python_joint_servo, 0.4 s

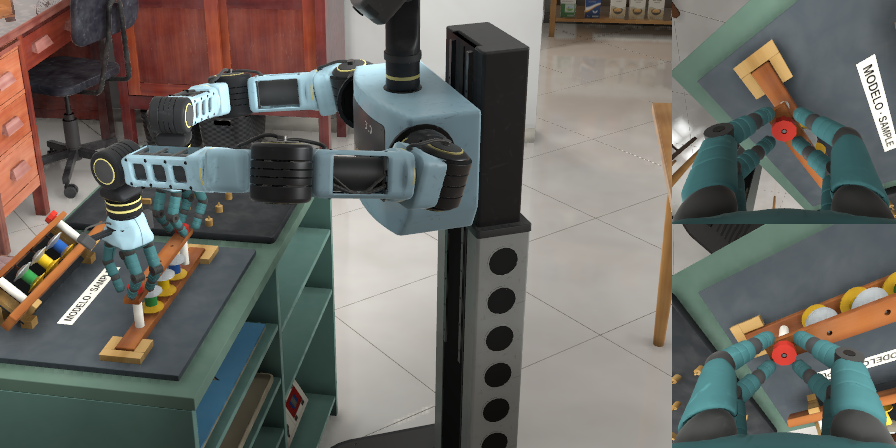R joints 80 38 -73 105 84 -102 24, 454 -124 113, 0 0 -100, 75 66 0, 19, tips 18 -17 131, 19 17 131, -19 17 131, -19 -17 131. L joints 105 16 -110 67 -70 82 -13, 562 87 111, -1 0 -100, 51 -86 0, 19, tips 18 17 131, 19 -17 131, -19 -17 131, -19 17 131. Torso joints 599. Base. Camera 602 1657 947, -22 -87 -43, -97 26 -2
right.servo_j([1.390, 0.659, -1.279, 1.831, 1.474, -1.780, 0.416])
right.gripper.move(0.019)
right.move_thumb(0.018, -0.017, 0.131)
right.move_index(0.019, 0.017, 0.131)
right.move_middle(-0.019, 0.017, 0.131)
right.move_ring(-0.019, -0.017, 0.131)
left.servo_j([1.836, 0.288, -1.925, 1.173, -1.224, 1.424, -0.222])
left.gripper.move(0.019)
left.move_thumb(0.018, 0.017, 0.131)
left.move_index(0.019, -0.017, 0.131)
left.move_middle(-0.019, -0.017, 0.131)
left.move_ring(-0.019, 0.017, 0.131)
torso.move(0.599)
base.move(0.000, 0.000, 0.000)

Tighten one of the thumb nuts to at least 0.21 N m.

right.servo_j([1.412, 0.664, -1.306, 1.831, 1.488, -1.762, -0.604])
right.gripper.move(0.018)
right.move_thumb(0.019, -0.018, 0.131)
right.move_index(0.019, 0.018, 0.131)
right.move_ring(-0.019, -0.018, 0.131)
left.servo_j([1.897, 0.266, -2.029, 1.182, -1.133, 1.366, 0.841])
left.move_thumb(0.018, 0.018, 0.131)
left.move_ring(-0.019, 0.018, 0.131)
base.move(0.000, 0.000, -0.001)
